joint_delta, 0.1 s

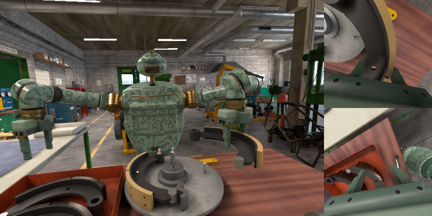R joints 140 66 -120 97 -113 112 -91, 511 -413 153, -1 -1 -100, -99 14 1, 74. L joints 125 50 -102 96 -115 115 23, 548 288 157, -1 2 -100, -28 96 3, 58. Torso joints 200. Base. Camera 1040 13 358, -99 4 -14, 5 100 -4

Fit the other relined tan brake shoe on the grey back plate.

R497502500502500496502500 L486447535534519492556490 T502 B500500500
